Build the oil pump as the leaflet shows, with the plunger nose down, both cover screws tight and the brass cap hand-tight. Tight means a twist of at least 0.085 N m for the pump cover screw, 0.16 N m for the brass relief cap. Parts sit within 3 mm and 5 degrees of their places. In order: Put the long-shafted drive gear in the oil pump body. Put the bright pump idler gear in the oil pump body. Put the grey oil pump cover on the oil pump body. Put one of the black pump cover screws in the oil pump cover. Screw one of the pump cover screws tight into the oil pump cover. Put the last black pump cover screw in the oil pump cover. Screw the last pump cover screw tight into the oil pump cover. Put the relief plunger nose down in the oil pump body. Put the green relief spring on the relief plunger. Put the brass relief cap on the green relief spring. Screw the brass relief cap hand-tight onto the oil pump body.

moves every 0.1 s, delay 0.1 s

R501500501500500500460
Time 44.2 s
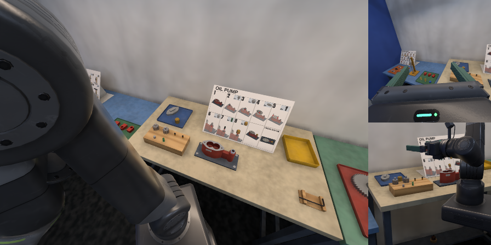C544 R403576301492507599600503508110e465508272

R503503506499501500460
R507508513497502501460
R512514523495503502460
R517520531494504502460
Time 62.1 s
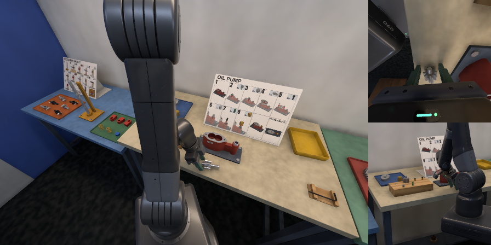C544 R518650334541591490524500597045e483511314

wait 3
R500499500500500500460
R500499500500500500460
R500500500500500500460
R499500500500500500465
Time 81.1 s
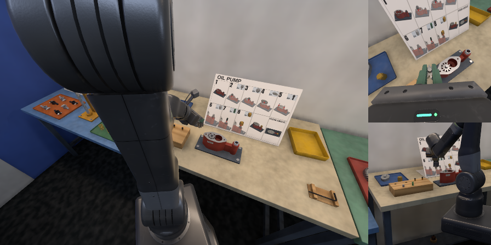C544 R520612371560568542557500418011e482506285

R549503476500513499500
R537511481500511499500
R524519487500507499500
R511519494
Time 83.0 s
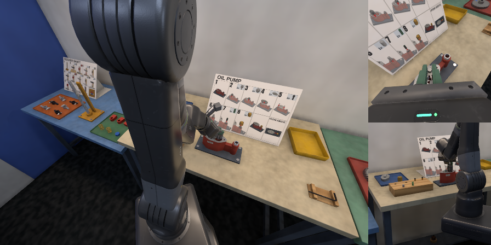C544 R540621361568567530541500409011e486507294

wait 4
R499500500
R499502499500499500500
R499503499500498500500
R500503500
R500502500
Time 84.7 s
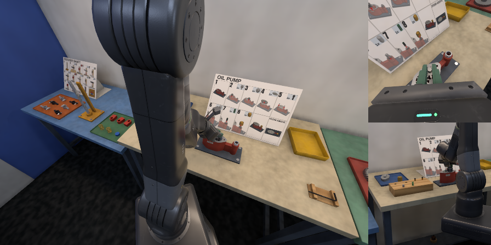C544 R539626361567567531542500409011e489508300

R499505499
R499505499
R499505499
R499505499
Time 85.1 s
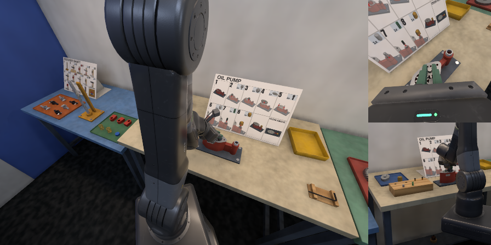C544 R539628361567567532543500409011e490508303

R499505499
R499504499
hold
hold
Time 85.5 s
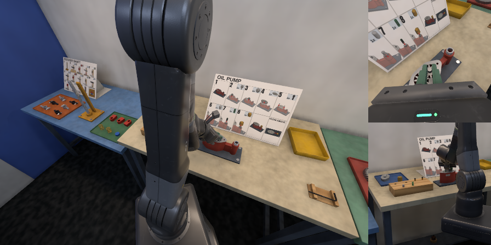C544 R539630361567567532543500410011e491509305

hold
R499500499500500500515
hold
hold
hold
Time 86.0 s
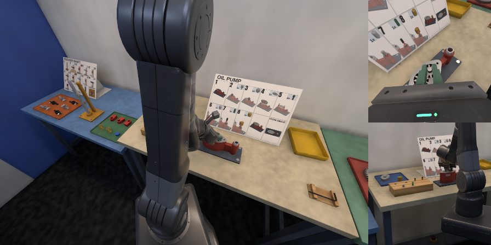C544 R539630361567567532543500409026e491509305

hold
hold
R495492498
R490484497
R481478499
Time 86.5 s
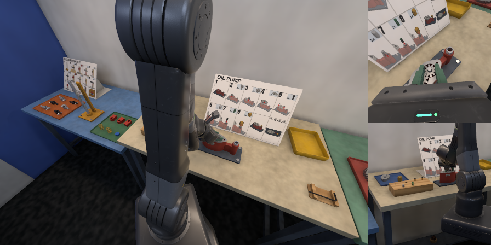C544 R538628360567567532543500410026e488508300

R475479505500499500500
R472487516500497500500
R472497527500497500500
R473504535500497499500
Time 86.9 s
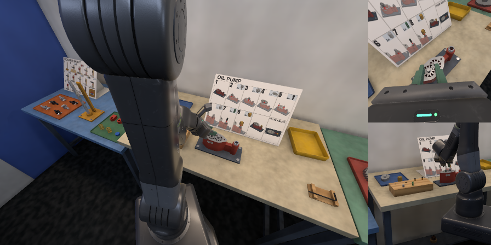C544 R529621363566567533545500410026e484507295

R473506537500496499500
R473506536500496500500
R473506535501496500500
R474507536501496499500
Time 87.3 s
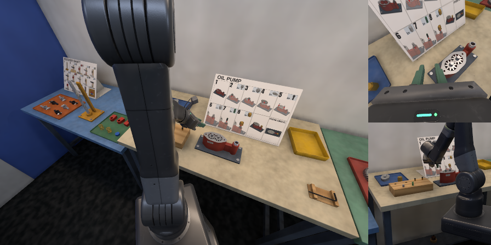C544 R517623378565567536549500413026e480509307

R474507536500496499500
R473506536500496500500
R473506535501496500500
R474506535501496500500
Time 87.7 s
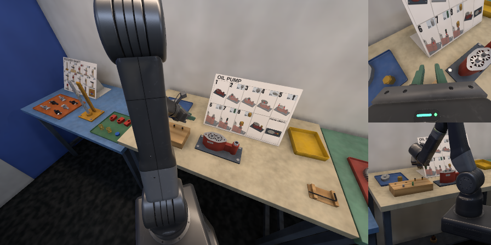C544 R506626394564566540554499416026e475513320

R474506535501496500500
R473506536501495500500
R473506535500496499500
R474506535500496499500
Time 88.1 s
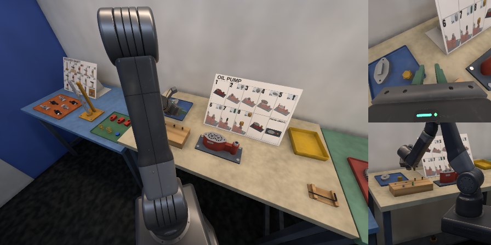C544 R494629409562565545559500419026e469518331

R474506535501496500500
R474506535501496500500
R473505535501496500500
R473505535501496500500
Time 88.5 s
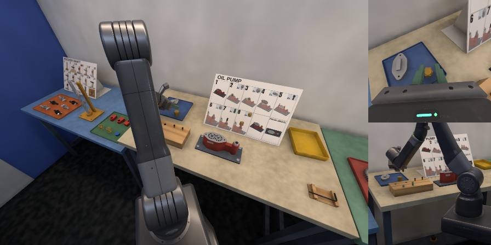C544 R483632425560564548563500422026e463525341

R474505534501495500500
R476505532501496500500
R479505528501497500500
R484503521500497499500
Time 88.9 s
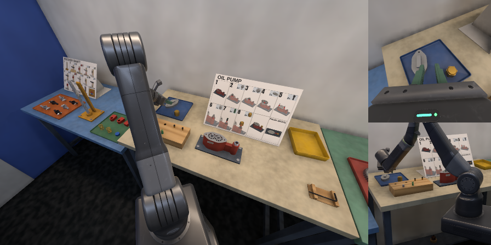C544 R472635440557564552567500426026e457532349

R490501513
R496500505501499500500
hold
hold
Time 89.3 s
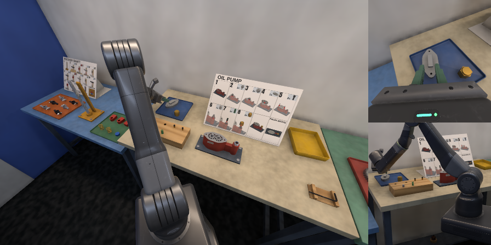C544 R467636446556563553569499428026e454536352

hold
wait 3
R501498499
hold
hold
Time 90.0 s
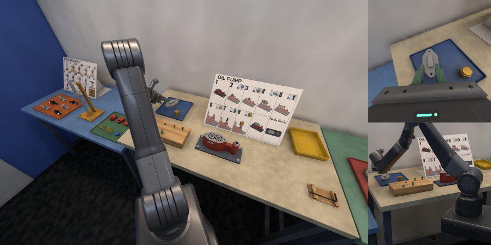C544 R467636446556563554569500428026e454536352

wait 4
R505505503500500500513
R510510508
R514514511
R514514511500499500500
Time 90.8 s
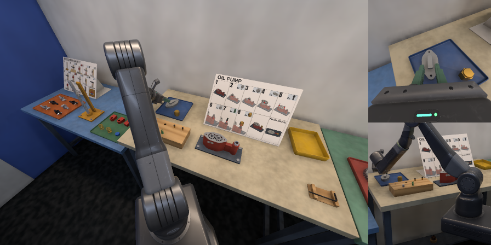C544 R470639449556563554569500428039e455539356

R513512510
R510509508
R508507506
R506505505
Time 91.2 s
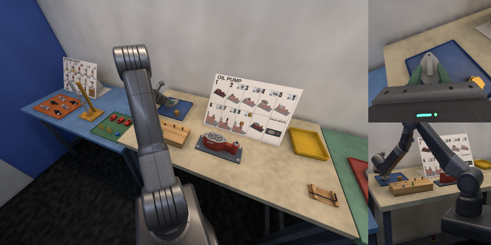C544 R474644452556563554570500428039e457542359

R504503502
hold
hold
hold
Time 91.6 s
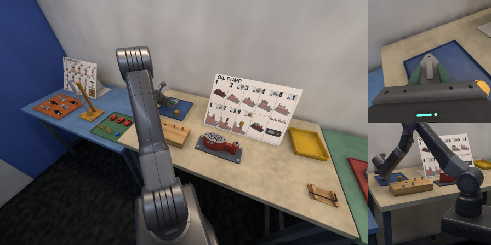C544 R476645454556563554570500429039e458543361

R500499500500500500460
hold
hold
hold
hold
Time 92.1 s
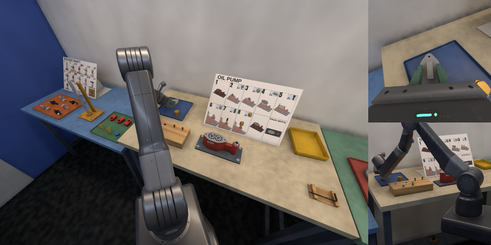C544 R476645454556563554570500429022e458543361

hold
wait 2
R501491499
R501481498
R504468494500502500500
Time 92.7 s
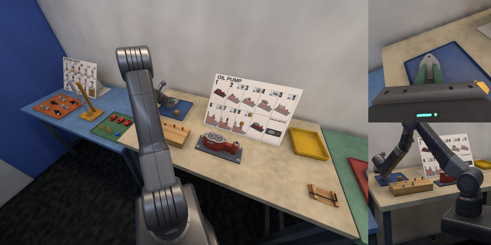C544 R476642454555563554570500429017e459541359

R508462487500505500500
R516465475500509500500
R523473464500513500500
R529483456501516500500
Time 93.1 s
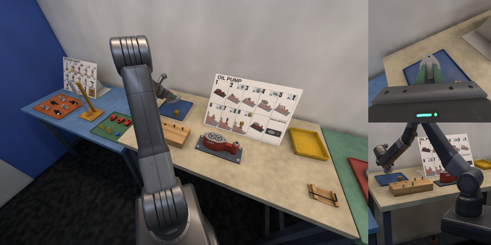C544 R482628444561564547561500421017e461532350

R532490452500518500500
R534493450500519500500
R533494449500519499500
R533494449500518499500
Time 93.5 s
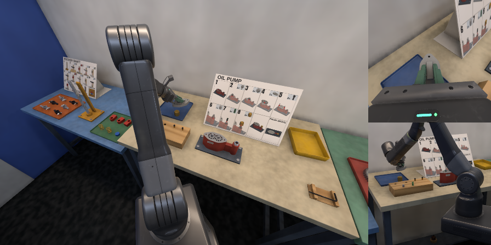C544 R495625427570564532541500409017e464526343

R533493449500518500500
R533493448500519500500
R532493448500519500500
R532494449500519499500
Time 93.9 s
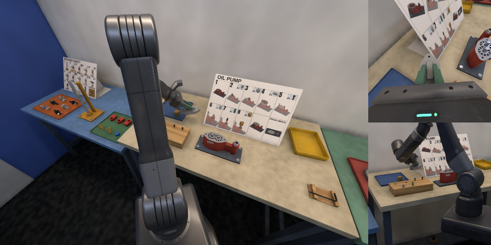C544 R510622402576564510512500401017e471519334

R532494449500519499500
R531493449499519500500
R530493449499518500500
R530493450500518499500
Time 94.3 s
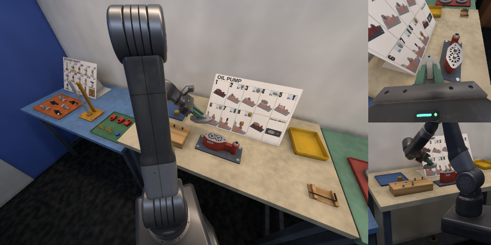C544 R522620384576564491488500401017e475516329

R529494452500518499500
R524495458500515499500
R519498467500512500500
R512502479500508500500
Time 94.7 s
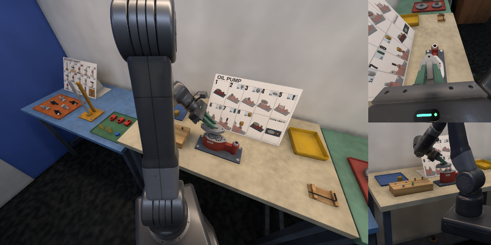C544 R534618364572564472464500407017e482513321

R506505488500504499500
R502504495500502499500
hold
R500499500500500500500
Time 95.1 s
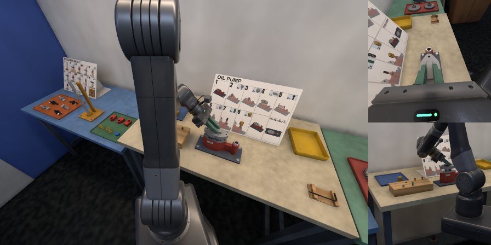C544 R536620361571563469460500408017e482513322

hold
R499499499
hold
R499499499
R499499499
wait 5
R499500499
R499502499
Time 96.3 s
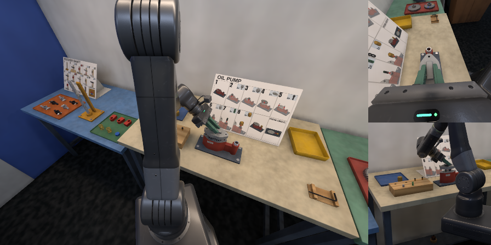C544 R536620361571563469460500408017e482513322

R499503499
R500502500
R500502500
R500502499
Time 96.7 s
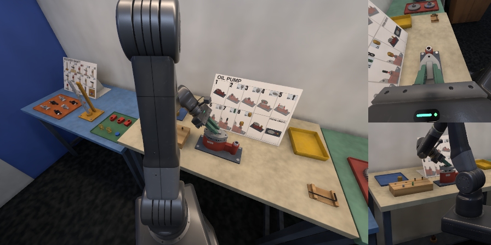C544 R536621361571563469460500408017e482514323

R499502499
R499502499
R499502499
R500503499
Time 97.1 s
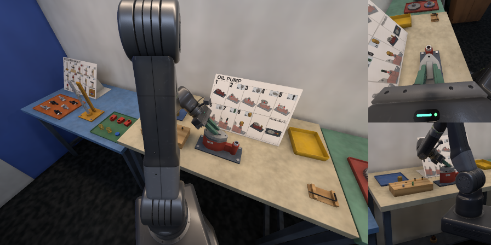C544 R536623361571563469460500408017e482514324

R499504499
R499504499
R499504499
R499504500
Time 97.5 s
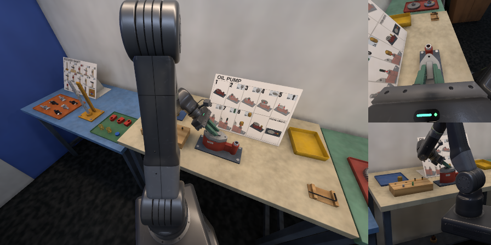C544 R536625361571563469460500408017e482515325

R499503500
hold
hold
R499499499
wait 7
R499499499500500500514
R499499499500500500513
hold
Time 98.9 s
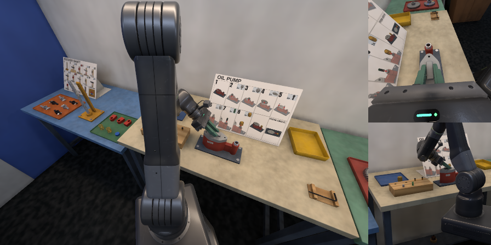C544 R536626361571563469460500408017e482515327

hold
hold
hold
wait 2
R495493502500500500492
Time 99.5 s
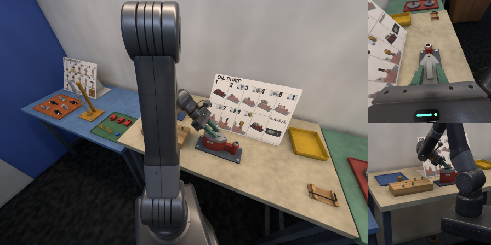C544 R535625361571563469460500408030e482515327

R489486504500500501500
R480480508501497503500
R472479513503493507500
R461487520505487515500
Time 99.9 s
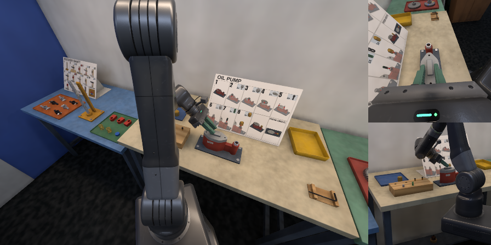C544 R531620363570565471462500408022e480513322

R452497525506481523500
R446504528506477529500
R443506528504475531500
R443507528501475532500
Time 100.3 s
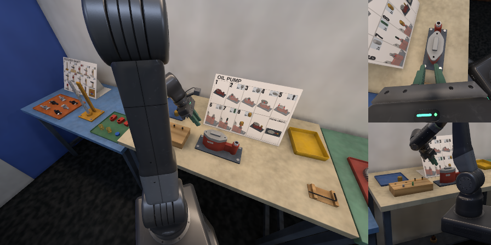C544 R512618373552585492487499401022e478509308

R445508526498476531500
R453510521497480526500
R462512515497484521500
R477513509498490514500
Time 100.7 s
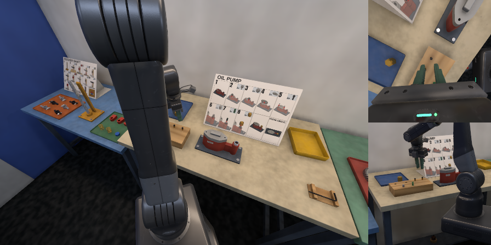C544 R489621384513599502521499402022e478509308

R490512504498495507500
R497507501
hold
hold
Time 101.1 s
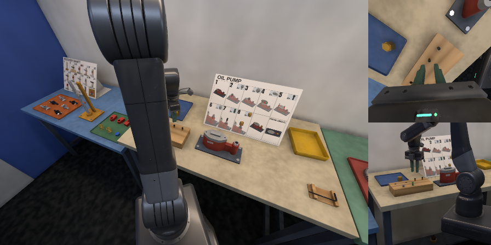C544 R482626386500600500531500405022e477511313

hold
hold
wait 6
R500506499
R500513500
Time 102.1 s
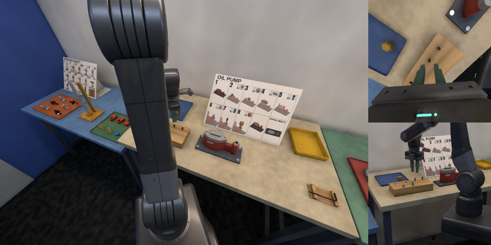C544 R482626386500600500531500405022e477511314

R500517500
R500517500
R500516499
R500513499
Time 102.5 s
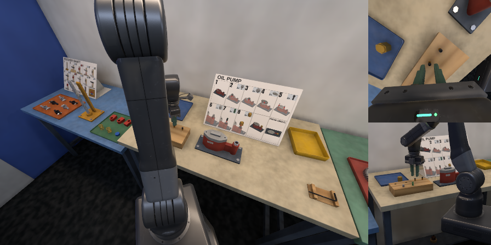C544 R482634386500600500531500405022e477512318

R500510499
R500508499
hold
hold
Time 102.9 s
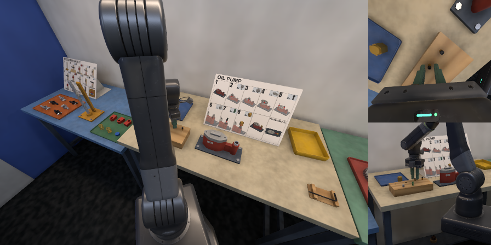C544 R482638386500600500531500405022e476513322

hold
R500500499500500500493
hold
hold
R500499500501500500494
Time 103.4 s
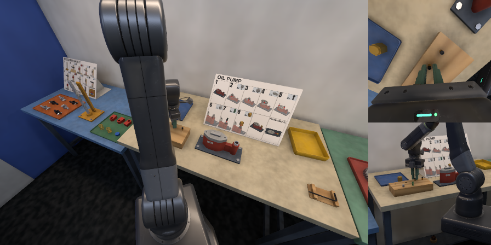C544 R482638386500600500531500405015e476513322

hold
R500499499500500500497
hold
hold
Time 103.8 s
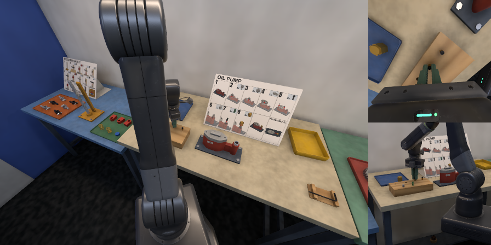C544 R482638386500600500531500405009e476513322

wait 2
R500492499
R500482499
R501470499
R503464498500498500497
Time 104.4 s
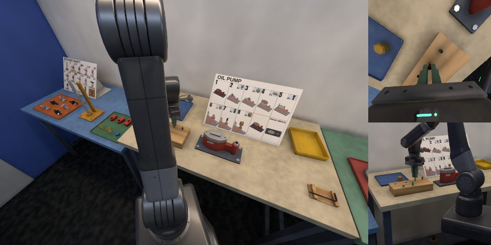C544 R482633386500600500531500405009e476512319

R511462494500494500500
R520465489500490500500
R532476483500484500500
R541487479500479500500
